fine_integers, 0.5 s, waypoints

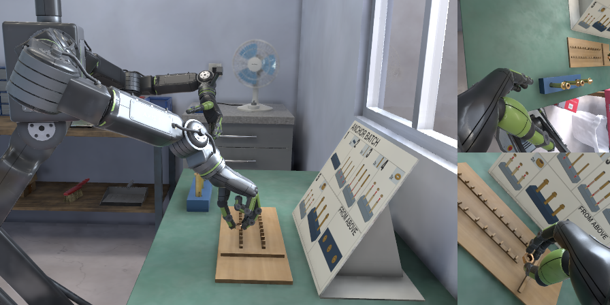R 434 -426 71, 3 -1 -100, 100 -2 3, 12, tips 15 34 123, 24 63 125, 7 59 125, -10 42 56, -22 42 51. L 466 182 189, -65 -67 -36, -68 31 66, 96, tips 15 12 123, 21 -106 124, 4 -106 125, -13 -107 122, -28 -104 102. Base. Camera 186 -1312 441, 24 94 -23, 97 -24 2
43411,-42639,7110,22221,21765,257,1227,1516,3384,12349,2360,6329,12522,660,5893,12487,-993,4242,5606,-2173,4157,5075,46648,18180,18930,13837,-13572,80,9600,1506,1200,12308,2111,-10570,12422,396,-10624,12529,-1255,-10688,12155,-2814,-10441,10220,0,0,0

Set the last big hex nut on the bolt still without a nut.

42308,-33695,10530,14190,24037,1181,0,1635,3952,12236,2270,5827,12390,662,5764,12442,-1007,4267,5601,-2096,4074,5134,46651,18192,18926,13834,-13572,85,9600,1503,1195,12310,2112,-10562,12425,394,-10616,12531,-1257,-10692,12153,-2816,-10437,10222,6,3,0
